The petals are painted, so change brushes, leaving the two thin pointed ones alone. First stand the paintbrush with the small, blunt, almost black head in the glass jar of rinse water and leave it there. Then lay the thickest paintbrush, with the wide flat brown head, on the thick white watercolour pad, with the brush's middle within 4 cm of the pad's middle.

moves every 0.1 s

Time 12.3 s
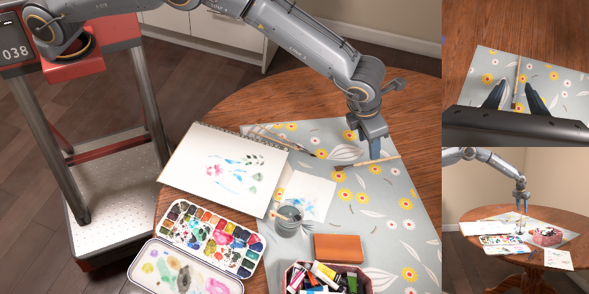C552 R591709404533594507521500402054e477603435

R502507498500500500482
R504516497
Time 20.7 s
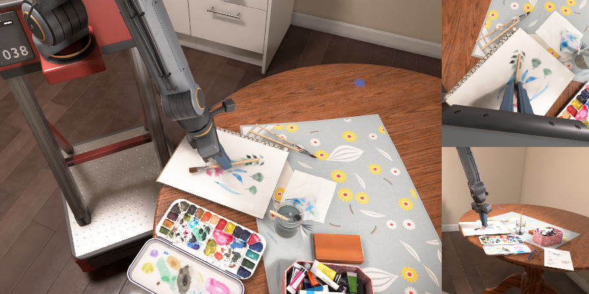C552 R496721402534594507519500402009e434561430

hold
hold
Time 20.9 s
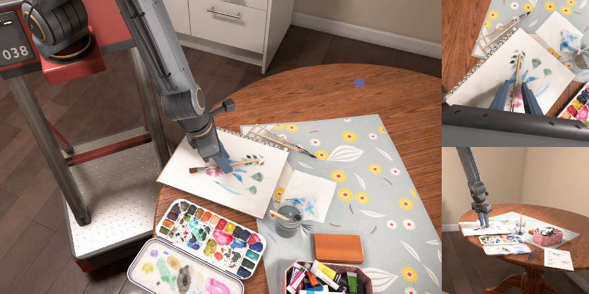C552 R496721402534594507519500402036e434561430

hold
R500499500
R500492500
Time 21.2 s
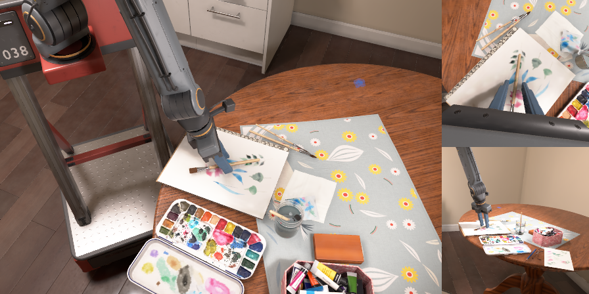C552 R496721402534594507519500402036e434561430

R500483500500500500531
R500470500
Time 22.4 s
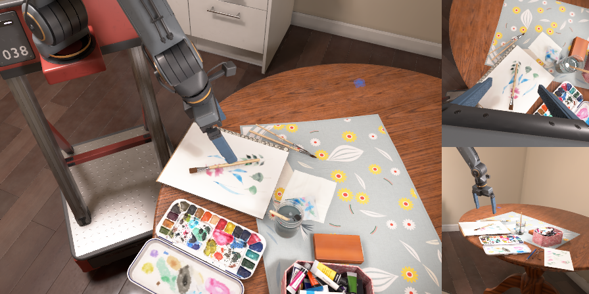C552 R496693402533594507519500402128e418549444

hold
hold
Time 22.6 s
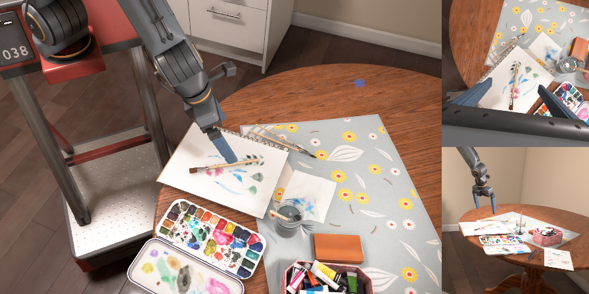C552 R496693402533594507519500402128e418549444

hold
hold
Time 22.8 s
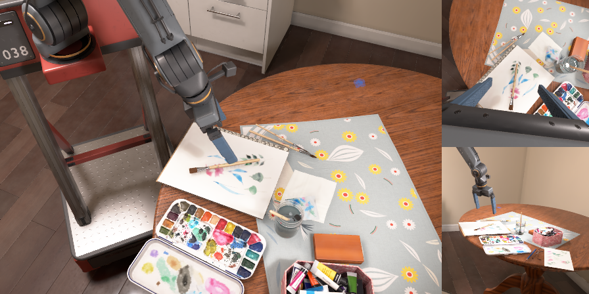C552 R496693402533594507519500402128e418549444

hold
hold
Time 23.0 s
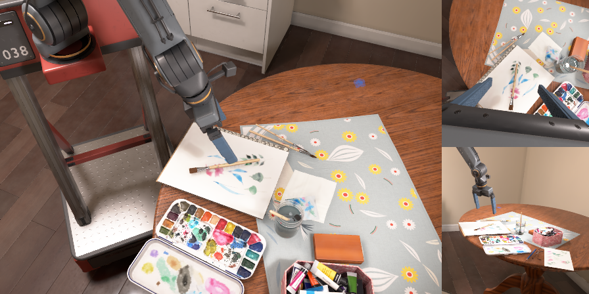C552 R496693402533594507519500402128e418549444

hold
hold
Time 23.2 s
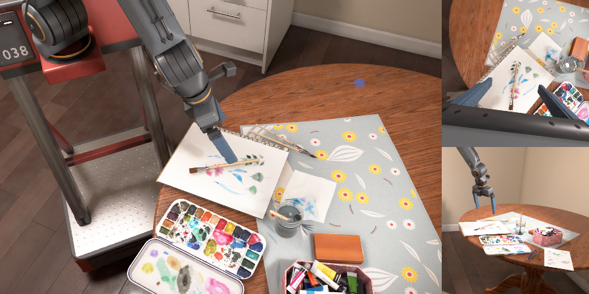C552 R496693402533594507519500402128e418549444

done
